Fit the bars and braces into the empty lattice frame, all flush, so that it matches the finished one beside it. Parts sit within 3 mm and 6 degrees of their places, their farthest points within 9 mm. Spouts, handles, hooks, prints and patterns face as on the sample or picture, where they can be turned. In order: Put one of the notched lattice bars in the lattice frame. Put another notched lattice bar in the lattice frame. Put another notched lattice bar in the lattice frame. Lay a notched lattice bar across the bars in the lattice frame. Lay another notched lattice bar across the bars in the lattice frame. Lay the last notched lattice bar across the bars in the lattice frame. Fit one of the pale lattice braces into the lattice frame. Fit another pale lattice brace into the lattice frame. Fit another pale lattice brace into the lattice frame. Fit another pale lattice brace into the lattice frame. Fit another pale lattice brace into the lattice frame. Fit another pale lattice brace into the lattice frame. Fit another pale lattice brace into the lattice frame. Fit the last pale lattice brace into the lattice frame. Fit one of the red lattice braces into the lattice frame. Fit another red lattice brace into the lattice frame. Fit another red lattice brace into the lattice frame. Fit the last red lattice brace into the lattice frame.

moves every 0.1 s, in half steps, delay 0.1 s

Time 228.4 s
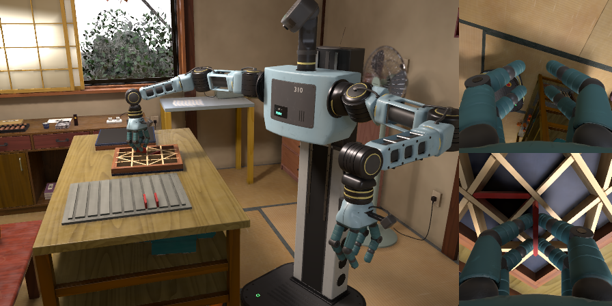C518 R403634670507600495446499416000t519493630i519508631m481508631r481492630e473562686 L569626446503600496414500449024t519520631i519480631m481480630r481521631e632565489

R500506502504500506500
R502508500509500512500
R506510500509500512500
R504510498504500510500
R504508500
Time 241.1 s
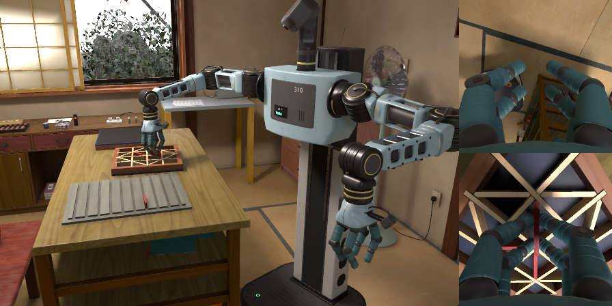C518 R421633658506600495445499416000t519494630i519509631m481509631r481494631e484562697 L570626446503600496414500449024t519520631i519480631m481480630r481521631e632565489

R504504500
R504512500t500527482i500458463
R504514502502500502500e500506498
R500512504e502508498
R500508504502500504500
R500508502506500510500
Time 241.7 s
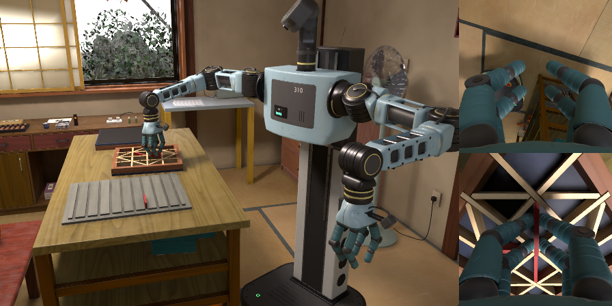C518 R422635658505600496445499416000t519494630i519509631m481509631r481493631e484563697 L569626446503600496414500449024t519520631i519480631m481480630r481521631e632566489

R504508500507500512500
R504510498507500512500
R504510498
R504508500
hold
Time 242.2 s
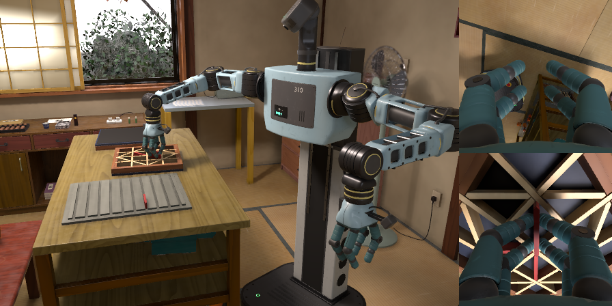C518 R422637658499600500445499416000t519494630i519509631m481509631r481494631e486563698 L570626446503600496414500449024t519520631i519480631m481480630r481521631e632565489

hold
Rt500521488i500466475m500464474r500533475
R502502500t500507497i500487494m500486494r500513494
R502498500t500499500i500501500m500501500r500499500
R502492502t500497500i500503500m500503500r500497500
R504480506502500498500t500496500i500505500m500505500r500496500
R508470510504500498500t500488500i500511500m500511499r500487499
R513470515506500496500r500489499
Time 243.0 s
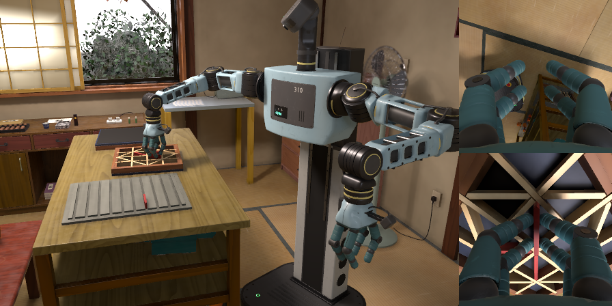C518 R422635659499600500445500416009t519489631i519514631m481514632r481489631e486563698 L569626446503600496414500449024t519520631i519480631m481480630r481521631e632566489

R515478519506500494500t500493501i500505500m500505500r500492500
R513490519506500494500t500498500r500497500
R511500515506500496500
R506514510
R504526504
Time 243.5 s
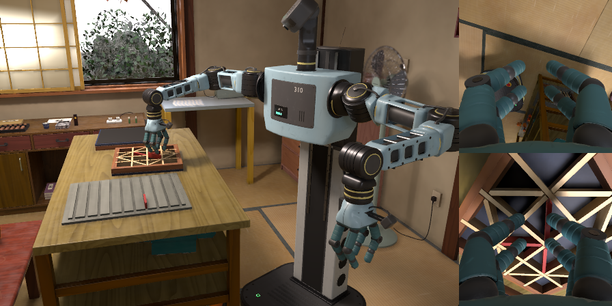C518 R424632662503600504445505416025t519480631i519521631m481520631r481480631e487563699 L570626446503600496414500449024t519520631i519480631m481480630r481521631e632566489

R502534502
R502540502
R502534504
R502522504
hold
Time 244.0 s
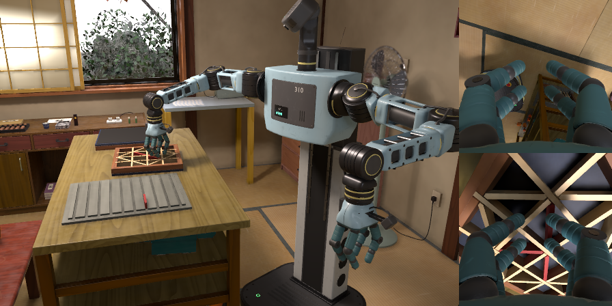C518 R424636662502600504445504416023t519480631i519519630m481519631r481479631e486563698 L570626446503600496414500449024t519520631i519480631m481480630r481521631e632565489

hold
R502506506m500502501
R502498506
R502494504i500502502
R502490502
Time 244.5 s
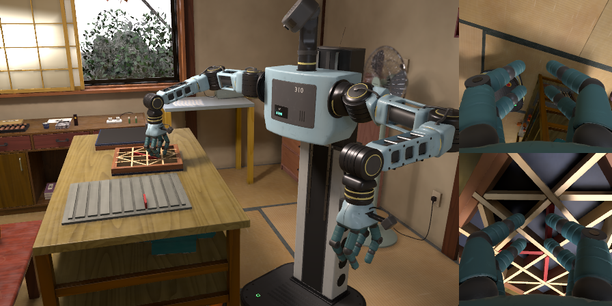C518 R424636662502600504445505416024t519480631i519520631m481520631r481479631e487563698 L570626446503600496414500449024t519520631i519480631m481480630r481521631e632566489

R502486492500502498500
R503482476500504500500
R505482446500510500500i500499499
R508486420500516500500
R509490393498520500500
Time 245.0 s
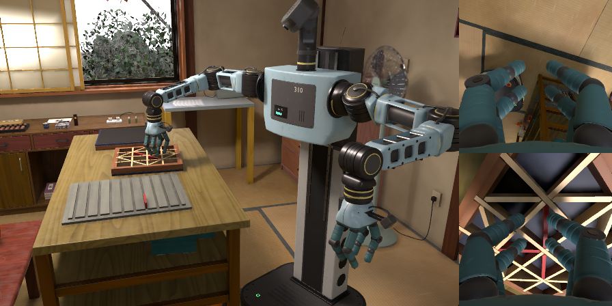C518 R425633657503600504443505418025t519480631i519521632m481521631r481479631e484563696 L570626446503600496414500449024t519520631i519480631m481480630r481521631e632566489

R510494377498522502500
R510496369498522502500m500499500
R511498367498524502500
R511498367496524502500
R511498367496524502500e438494425
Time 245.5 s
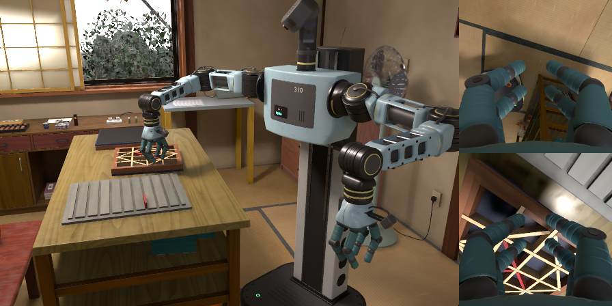C518 R426633631503600504430505429024t519480631i519520631m481520631r481479631e472562685 L569626446503600496414500449024t519520631i519480631m481480630r481521631e632565489

R511498367496524502500e440492417
R511498367496524502500e442490411
R511500367498524502500
R511498367498524502500
R511498367496524502500
